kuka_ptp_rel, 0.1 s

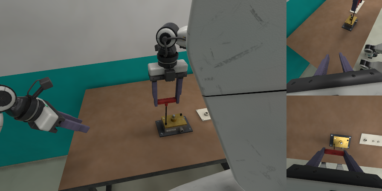R joints 118 10 -107 69 -60 90 62, 513 -39 189, 0 1 -100, -12 -99 0, 77. L joints 56 61 -25 101 93 -97 157, 496 299 181, 30 -45 -85, -83 -56 0, 42. Torso joints 255. Base. Camera 76 136 586, 78 -15 -61, -24 -97 -8

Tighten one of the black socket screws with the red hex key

R: PTP_REL {A1 -1.13, A2 0.15, A3 1.67, A4 -0.24, A5 -1.47, A6 0.95, A7 -12.38}
R: GRIP(66.9)
